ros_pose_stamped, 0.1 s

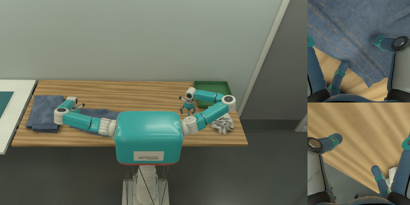R 356 -322 146, -1 0 -100, 0 -100 0, 70, tips 0 -42 123, 95 0 110, 0 42 123, -92 0 113. L 394 585 18, 0 0 -100, 0 -100 0, 55, tips 0 34 123, 96 0 109, 0 -34 123, -96 0 109. Base. Camera -1010 53 1643, 70 -5 -71, -3 -100 4
right_pose: {position: {x: 0.3558, y: -0.3218, z: 0.1461}, orientation: {x: 1.000, y: -0.002, z: -0.007, w: 0.002}}
right_gripper: {position: 0.0699}
right_thumb: {thumb_x: 0.0000, thumb_y: -0.0417, thumb_z: 0.1234}
right_index: {index_x: 0.0946, index_y: 0.0000, index_z: 0.1100}
right_middle: {middle_x: 0.0000, middle_y: 0.0416, middle_z: 0.1230}
right_ring: {ring_x: -0.0916, ring_y: 0.0000, ring_z: 0.1126}
left_pose: {position: {x: 0.3942, y: 0.5847, z: 0.0178}, orientation: {x: -1.000, y: 0.000, z: 0.000, w: 0.001}}
left_gripper: {position: 0.0554}
left_thumb: {thumb_x: 0.0000, thumb_y: 0.0344, thumb_z: 0.1230}
left_index: {index_x: 0.0956, index_y: 0.0000, index_z: 0.1092}
left_middle: {middle_x: 0.0000, middle_y: -0.0344, middle_z: 0.1233}
left_ring: {ring_x: -0.0957, ring_y: 0.0000, ring_z: 0.1087}
base: {forward: 0.0000, left: 0.0000, turn_left: 0.000}

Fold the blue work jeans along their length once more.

right_pose: {position: {x: 0.3559, y: -0.3217, z: 0.1460}, orientation: {x: 1.000, y: -0.002, z: -0.008, w: 0.002}}
right_gripper: {position: 0.0702}
right_thumb: {thumb_x: 0.0000, thumb_y: -0.0414, thumb_z: 0.1237}
right_index: {index_x: 0.0968, index_y: 0.0000, index_z: 0.1080}
right_middle: {middle_x: 0.0000, middle_y: 0.0419, middle_z: 0.1231}
right_ring: {ring_x: -0.0952, ring_y: 0.0000, ring_z: 0.1091}
left_pose: {position: {x: 0.3938, y: 0.5851, z: 0.0127}, orientation: {x: -1.000, y: 0.000, z: 0.001, w: 0.000}}
left_gripper: {position: 0.0562}
left_thumb: {thumb_x: 0.0000, thumb_y: 0.0346, thumb_z: 0.1230}
left_index: {index_x: 0.0966, index_y: 0.0000, index_z: 0.1086}
left_middle: {middle_x: 0.0000, middle_y: -0.0346, middle_z: 0.1234}
left_ring: {ring_x: -0.0959, ring_y: 0.0000, ring_z: 0.1085}
base: {forward: 0.0002, left: 0.0000, turn_left: 0.000}
